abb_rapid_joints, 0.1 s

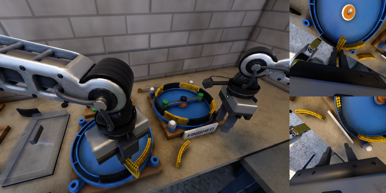R joints 114 79 -114 123 -84 89 -25, 334 -327 118, -5 2 -100, 92 -38 -5, 42. L joints 109 15 -99 122 -76 77 130, 276 2 141, 0 0 -100, 43 -91 0, 8. Torso joints 410. Base. Camera 124 -17 445, 76 -16 -63, -20 -98 0
T_ROB_R: MoveAbsJ [114.3,79.5,-113.9,123.2,-83.6,89.0,-25.0], vmax, fine, tool0;
T_ROB_R: g_MoveTo 42.0;
T_ROB_L: MoveAbsJ [109.4,14.8,-98.7,122.2,-75.8,77.5,129.6], vmax, fine, tool0;
T_ROB_L: g_MoveTo 8.0;
Set_torso [410.4];
Set_base [0.0,0.0,0.0];

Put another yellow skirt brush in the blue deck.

T_ROB_R: MoveAbsJ [114.4,79.6,-113.9,123.3,-83.7,89.0,-24.9], vmax, fine, tool0;
T_ROB_L: MoveAbsJ [109.5,14.7,-98.7,122.3,-75.8,77.5,129.7], vmax, fine, tool0;
T_ROB_L: g_MoveTo 0.0;
Set_base [11.0,0.7,6.5];
